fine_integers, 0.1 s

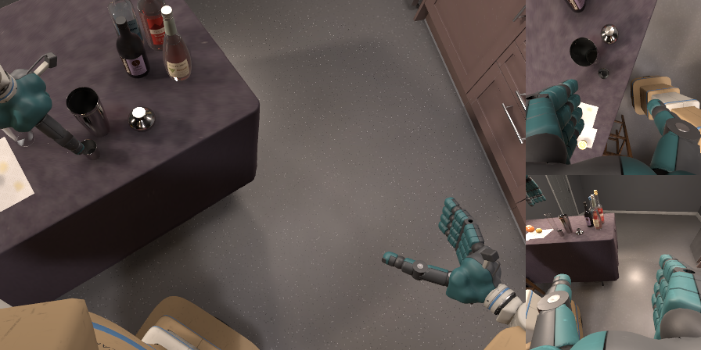R 619 -352 241, 34 85 -40, 91 -40 -9, 156, tips 0 -96 181, 43 93 184, 14 93 184, -14 93 184, -43 93 184. L 375 490 305, 13 -2 -99, -12 -99 1, 127, tips 0 79 181, 43 -73 184, 14 -73 184, -14 -73 184, -43 -73 184. Camera 202 -123 1225, 33 15 -93, 52 -85 5
61927,-35214,24107,-18733,-11425,-11408,15640,0,-9581,18064,4273,9285,18368,1425,9285,18368,-1424,9285,18368,-4273,9285,18368,37450,48990,30507,31133,-1797,2023,12663,0,7897,18095,4273,-7345,18384,1424,-7345,18384,-1424,-7345,18384,-4273,-7345,18384

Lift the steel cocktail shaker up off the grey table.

61907,-35196,24095,-18729,-11425,-11425,15640,0,-9581,18064,4273,9284,18368,1424,9284,18368,-1424,9284,18368,-4273,9284,18368,40417,51116,28769,30846,-2742,3526,11934,0,7597,18095,4273,-6945,18384,1424,-6945,18384,-1424,-6945,18384,-4273,-6945,18384
